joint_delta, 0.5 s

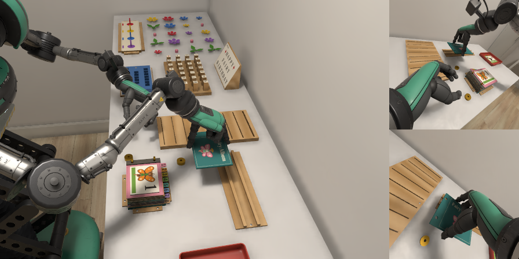R joints 66 23 -55 86 31 -78 45, 634 -69 84, 2 -1 -100, 100 6 2, 64, tips 16 -7 125, 15 99 126, 6 45 63, -10 43 56, -22 42 50. L joints 16 50 -27 124 66 -39 48, 438 48 81, -12 -81 -57, -99 14 1, 33, tips 15 -23 124, 24 -71 126, 7 -71 125, -10 -40 66, -22 -39 60. Torso joints 223. Base. Camera 502 -804 719, 10 78 -62, 99 -11 2

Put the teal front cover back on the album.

R408652522760508429566486t500543501i502459500m500500500r500500500l500500500 L500500500500499500500501t500500500i500500500m500500500r500500499l500500500 B500500500
